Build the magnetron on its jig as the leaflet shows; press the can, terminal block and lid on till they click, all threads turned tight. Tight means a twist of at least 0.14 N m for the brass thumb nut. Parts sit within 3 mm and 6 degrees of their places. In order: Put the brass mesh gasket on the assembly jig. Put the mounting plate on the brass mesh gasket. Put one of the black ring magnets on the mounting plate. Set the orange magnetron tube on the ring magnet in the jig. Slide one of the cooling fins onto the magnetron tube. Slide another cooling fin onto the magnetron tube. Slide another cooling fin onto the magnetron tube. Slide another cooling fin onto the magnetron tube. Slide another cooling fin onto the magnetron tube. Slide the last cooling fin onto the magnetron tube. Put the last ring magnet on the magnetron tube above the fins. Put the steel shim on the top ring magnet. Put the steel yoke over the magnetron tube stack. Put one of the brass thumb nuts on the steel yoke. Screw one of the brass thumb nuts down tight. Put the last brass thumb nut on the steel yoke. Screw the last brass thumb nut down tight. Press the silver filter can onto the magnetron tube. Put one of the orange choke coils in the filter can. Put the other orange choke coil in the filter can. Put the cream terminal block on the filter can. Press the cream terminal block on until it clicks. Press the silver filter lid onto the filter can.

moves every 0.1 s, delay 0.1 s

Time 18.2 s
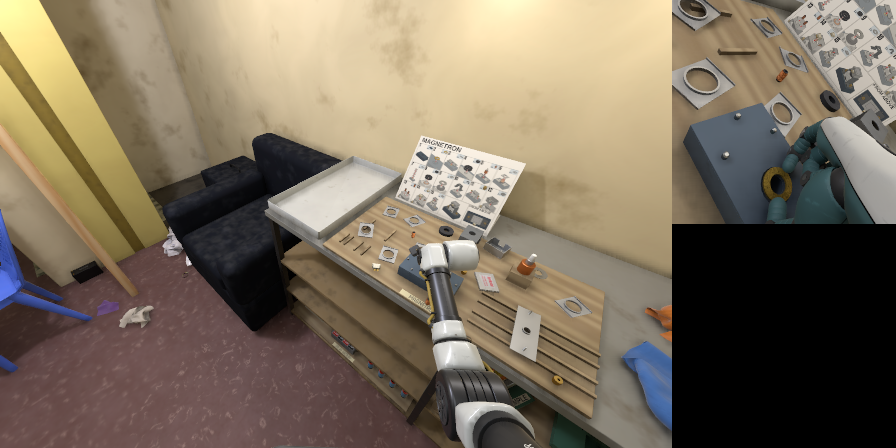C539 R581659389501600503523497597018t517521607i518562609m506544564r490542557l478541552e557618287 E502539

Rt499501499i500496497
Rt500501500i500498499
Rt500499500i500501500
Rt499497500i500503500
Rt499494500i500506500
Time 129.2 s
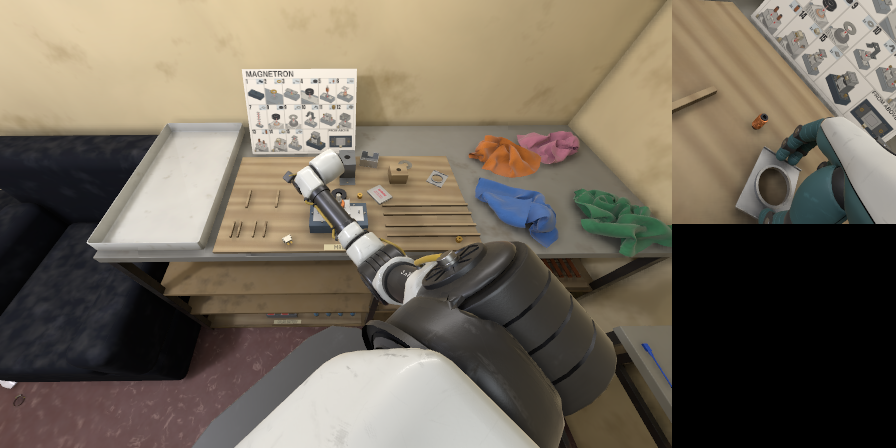C553 R486655407499600501470499595052t515514624i523578625m506584626r490540561l479540555e530619313 E459553

R492466480500486500500t501511499i500497500r500501498l501501498
R491475476500483500500t500512498m500491498r500501498l500501498
R491479475500482500500t500513498m500490498r500501498l500501498
R492481478500483500500r500501498
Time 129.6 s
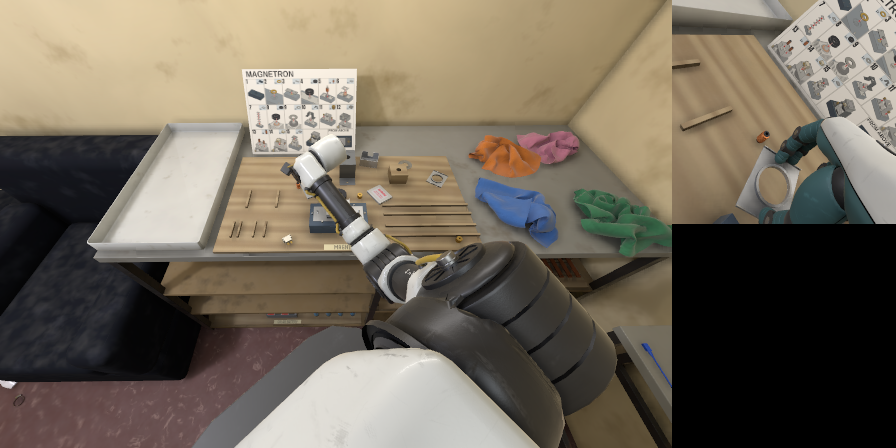C553 R483643400499600501452498588050t515515624i523575625m506585626r490541559l478541553e534620313 E459553

R493484481499485500500r500501498l500500499
R494487485499489500500l500500499
R495490489500492500500
R497493493500495500500
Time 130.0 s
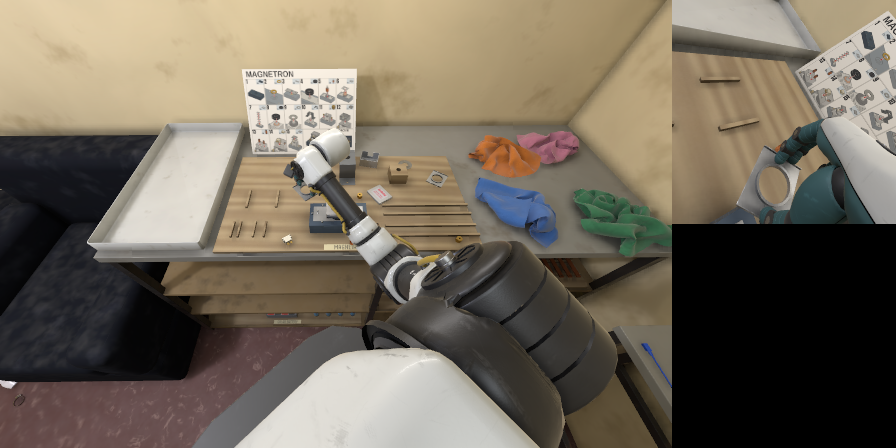C553 R481637394499600501437499577050t515515624i523575625m506585626r490542557l478542551e536620313 E459553

hold
hold
hold
hold
hold
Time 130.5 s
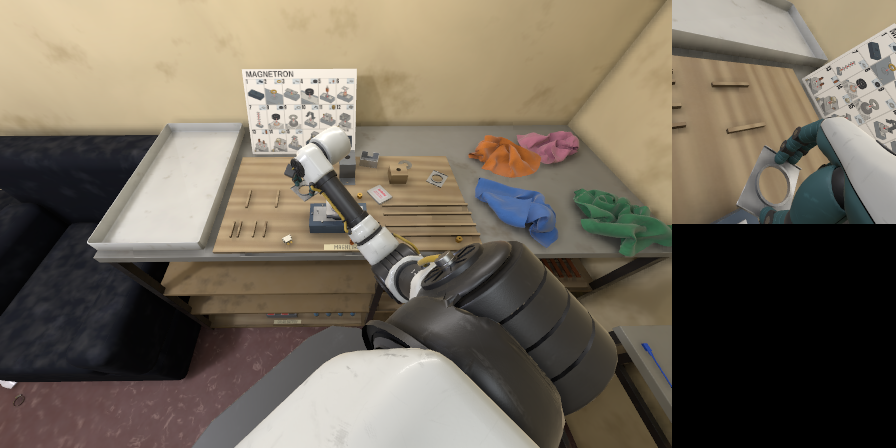C553 R480636393499600501434499575050t515515624i523575625m506585626r490542556l478542551e536619313 E459553

B500498500
B498492500
B496484500
B494475500
B493468500
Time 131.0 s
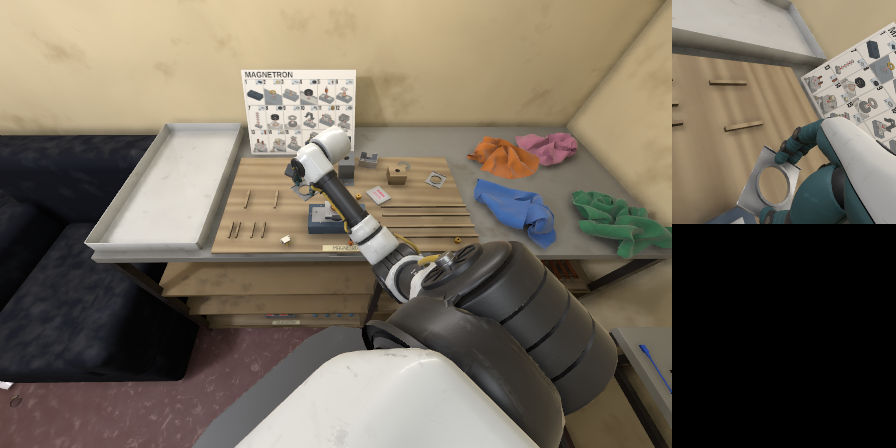C553 R481636393499600501434499575050t515515624i523575625m506585626r490542556l478542551e540619315 E459553

R502499500 B492462500
B491460500
B491458500
B491459501
